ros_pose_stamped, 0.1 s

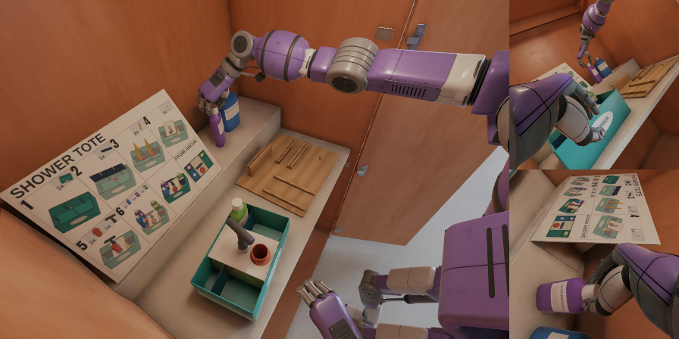R 745 -148 263, 41 -13 -90, 31 95 0, 23, tips 15 25 125, 21 62 126, 4 63 126, -12 56 122. L 248 180 126, 48 -34 -81, -66 47 -59, 22, tips 15 -28 124, 21 -66 125, 4 -65 125, -13 -66 122. Base. Camera 257 346 697, 39 -55 -74, -86 -51 -7
right_pose: {position: {x: 0.7447, y: -0.1475, z: 0.2625}, orientation: {x: 0.152, y: 0.963, z: -0.035, w: 0.221}}
right_gripper: {position: 0.0227}
right_thumb: {thumb_x: 0.0149, thumb_y: 0.0248, thumb_z: 0.1246}
right_index: {index_x: 0.0210, index_y: 0.0622, index_z: 0.1260}
right_middle: {middle_x: 0.0041, middle_y: 0.0628, middle_z: 0.1256}
right_ring: {ring_x: -0.0122, ring_y: 0.0560, ring_z: 0.1217}
left_pose: {position: {x: 0.2483, y: 0.1801, z: 0.1263}, orientation: {x: -0.438, y: 0.844, z: -0.275, w: 0.142}}
left_gripper: {position: 0.0222}
left_thumb: {thumb_x: 0.0153, thumb_y: -0.0283, thumb_z: 0.1238}
left_index: {index_x: 0.0205, index_y: -0.0656, index_z: 0.1252}
left_middle: {middle_x: 0.0039, middle_y: -0.0652, middle_z: 0.1254}
left_ring: {ring_x: -0.0126, ring_y: -0.0660, ring_z: 0.1215}
base: {forward: 0.0000, left: 0.0000, turn_left: 0.000}

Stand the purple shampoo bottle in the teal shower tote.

right_pose: {position: {x: 0.7449, y: -0.1479, z: 0.2623}, orientation: {x: 0.152, y: 0.963, z: -0.035, w: 0.221}}
right_gripper: {position: 0.0071}
right_thumb: {thumb_x: 0.0177, thumb_y: 0.0511, thumb_z: 0.1159}
right_index: {index_x: 0.0200, index_y: 0.0442, index_z: 0.1195}
right_middle: {middle_x: 0.0044, middle_y: 0.0537, middle_z: 0.1217}
right_ring: {ring_x: -0.0121, ring_y: 0.0555, ring_z: 0.1217}
left_pose: {position: {x: 0.2484, y: 0.1801, z: 0.1263}, orientation: {x: -0.438, y: 0.844, z: -0.274, w: 0.142}}
left_gripper: {position: 0.0218}
left_thumb: {thumb_x: 0.0154, thumb_y: -0.0281, thumb_z: 0.1239}
left_middle: {middle_x: 0.0039, middle_y: -0.0653, middle_z: 0.1255}
base: {forward: 0.0000, left: 0.0001, turn_left: 0.000}
